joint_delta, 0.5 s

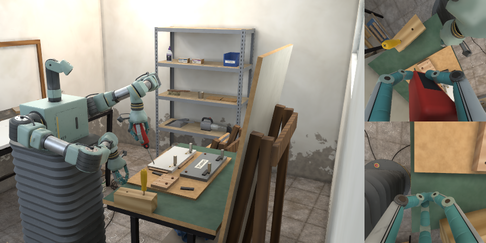R joints 78 0 -101 118 -150 96 -63, 328 122 42, 17 22 -96, 90 -43 6, 0, tips 0 -1 142, 2 8 147, -7 3 147. L joints 117 33 -97 111 -102 106 -136, 435 123 290, 4 -2 -100, -100 -1 -4, 30, tips 0 9 139, 15 -28 144, -28 2 144. Torso joints 403. Base. Camera 1343 -1160 859, -44 85 -29, 88 47 1

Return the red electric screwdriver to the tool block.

R501700523708451460522535t500514489i474480475m530484474 L502501500499501502498485t503495497i467522474m533495490 T499 B500500500
